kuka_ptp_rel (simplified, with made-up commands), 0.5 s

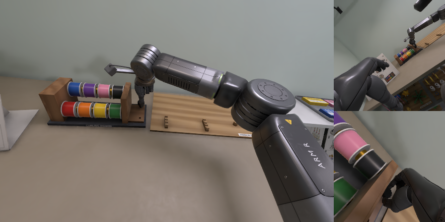R joints 122 27 -96 72 70 -76 56, 720 -171 850, -3 -6 -100, 99 -17 -2, 13, tips 15 26 124, 15 64 126, 6 45 63, -10 43 56, -22 41 51. L joints 150 108 -38 128 136 -97 22, 200 331 1066, 45 -21 -87, -79 37 -50, 96, tips 15 12 123, 21 -106 124, 4 -106 125, -13 -107 122, -28 -104 102. Torso joints 99. Base. Head -24 20. Camera 239 -37 1174, 71 -39 -59, -39 -91 13

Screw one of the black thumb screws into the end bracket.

R: PTP_REL {A1 -1.35, A2 5.75, A3 1.92, A4 4.47, A5 2.33, A6 6.86, A7 3.48}
R: GRIP(0.0)
L: PTP_REL {A1 0.00, A2 -0.08, A3 0.14, A4 -0.12, A5 0.02, A6 -0.10, A7 0.05}
